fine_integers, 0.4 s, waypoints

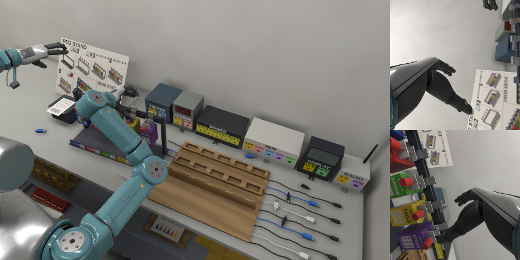R 620 -102 273, 44 -40 -80, 88 37 29, 96, tips 15 -9 124, 21 103 125, 4 103 126. L 659 260 369, 78 9 -61, -50 68 -53, 96, tips 15 9 124, 21 -102 125, 4 -103 126. Base. Camera -59 -583 948, 68 23 -70, 36 -93 5
61981,-10165,27350,14771,20251,-946,9600,1480,-859,12388,2113,10305,12495,393,10265,12583,65875,26034,36940,-9430,20477,-3384,9600,1471,895,12394,2094,-10243,12533,429,-10271,12572,0,0,0

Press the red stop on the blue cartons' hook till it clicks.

62280,-9398,27302,16905,20906,-506,9562,1487,-1016,12355,2103,10396,12473,399,10430,12568,65074,23075,34157,-12867,21323,-2756,9600,1471,1081,12377,2085,-10346,12471,435,-10406,12566,-3,-17,0
